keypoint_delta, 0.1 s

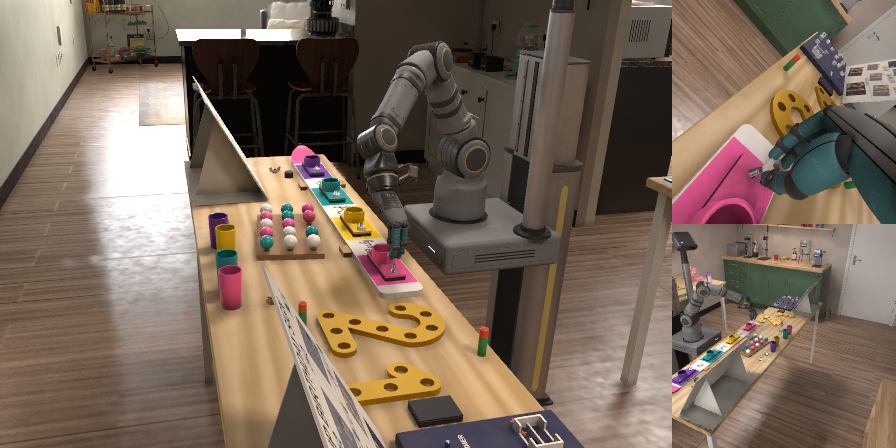R 123 519 1187, 0 100 1, 23 1 -97, 12, tips 13 25 105, 18 49 105, 3 50 105. Base. Camera 589, 1 36 93, 100 -2 0

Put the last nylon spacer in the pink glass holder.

R503509500504500488500500511t501511497i499494498m500496499 B500500500
